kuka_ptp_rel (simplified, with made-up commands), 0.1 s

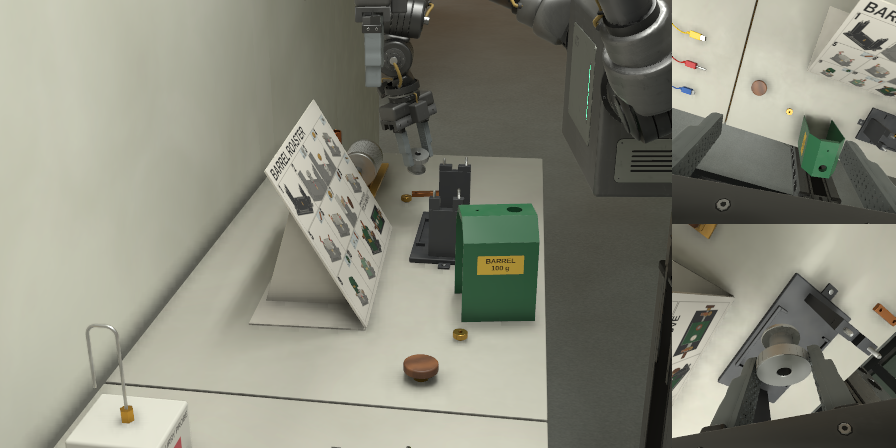R joints 113 31 -117 121 -67 23 44, 410 -212 160, -22 2 -98, -71 -69 15, 44. L joints 156 24 -139 94 -78 56 139, 474 306 458, 0 0 -100, 0 -100 0, 110. Torso joints 837. Base. Camera 422 1604 754, 8 -92 -38, -100 -8 -3

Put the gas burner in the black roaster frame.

R: PTP_REL {A1 -2.24, A2 -1.05, A3 1.47, A4 0.84, A5 0.78, A6 0.67, A7 -7.61}
R: GRIP(34.0)
L: PTP_REL {A1 -0.01, A2 -0.20, A3 -0.12, A4 -0.29, A5 -0.07, A6 0.17, A7 -0.24}
SET_torso({t1 -0.9})
